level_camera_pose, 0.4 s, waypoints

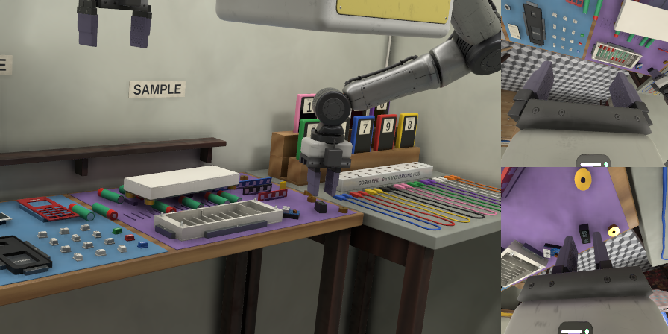R 181 356 1424, 0 100 0, 95 0 30, 28. L -224 73 1202, 0 100 0, 68 0 73, 94. Base. Camera 405, 2 22 98, 100 -9 0
R545589606500600500595500530028 L444518550500600500568500573094 B500500500

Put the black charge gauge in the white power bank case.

R545594606500600500595500530028
